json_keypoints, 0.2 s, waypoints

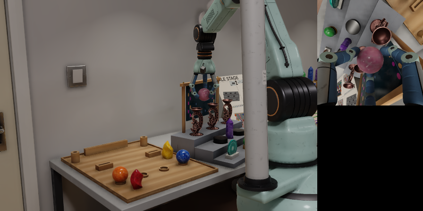R 485 -175 248, 3 -3 -100, 98 19 3, 46, tips 0 -31 146, 27 15 146, -28 16 146. Base. Camera -535 857 469, 78 -60 -18, -62 -79 -2
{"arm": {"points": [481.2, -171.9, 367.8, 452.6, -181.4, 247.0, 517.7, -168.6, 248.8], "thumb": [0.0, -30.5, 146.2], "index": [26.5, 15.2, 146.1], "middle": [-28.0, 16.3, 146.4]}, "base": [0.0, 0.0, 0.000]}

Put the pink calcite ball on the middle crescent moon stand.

{"arm": {"points": [497.0, -219.2, 362.8, 476.1, -228.1, 242.2, 526.6, -218.0, 243.7], "thumb": [0.0, -8.2, 137.3], "index": [-1.0, -0.7, 131.6], "middle": [0.6, -0.7, 131.7]}, "base": [0.0, 0.4, 0.000]}
